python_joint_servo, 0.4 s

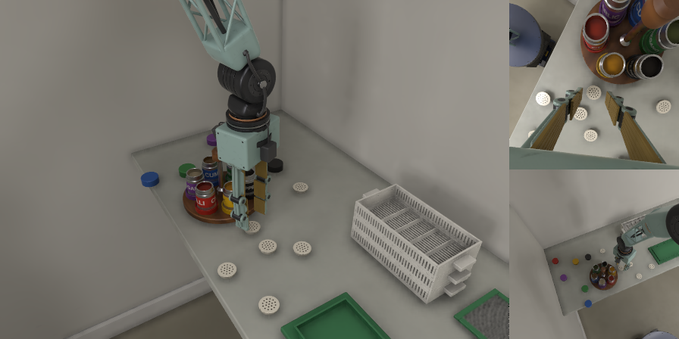R joints -6 47 109 0 24 73, 760 77 59, 0 0 -100, 92 39 0, 59. Torso joints 166. Camera 406 -578 694, 40 72 -57, 86 -50 -3
arm.servo_j([-0.105, 0.813, 1.909, 0.000, 0.422, 1.271])
arm.gripper.move(0.059)
torso.move(0.166)

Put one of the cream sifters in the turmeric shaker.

arm.servo_j([-0.105, 0.843, 1.911, -0.001, 0.389, 1.272])
